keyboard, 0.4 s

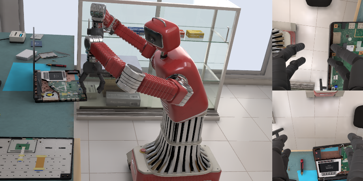R -150 700 1800, 0 100 0, 15 0 -99, 126, tips 18 -74 147, 18 74 147, -18 74 147, -18 -74 147. L -144 803 1559, 1 99 -12, -97 -1 -23, 56, tips 18 36 147, 18 -36 147, -18 -36 147, -18 31 146. Camera 831, 4 45 89, 100 -10 0

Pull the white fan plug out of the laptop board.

L> a36 r42 s9 k1 j6 ring 0 24 7
